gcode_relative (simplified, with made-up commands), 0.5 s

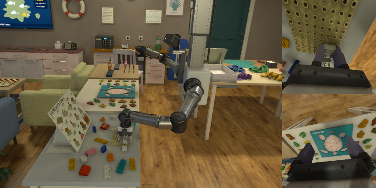R 420 -420 292, 0 0 -100, 0 100 0, 94. L 523 474 31, 1 0 -100, -99 12 -1, 30. Base. Camera 458 1737 832, -2 -93 -36, -100 1 2

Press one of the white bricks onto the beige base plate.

T2 G91 G1 X1.2 Y0.2 Z4.8 A0.5 B0.2 C0.0 S0.3
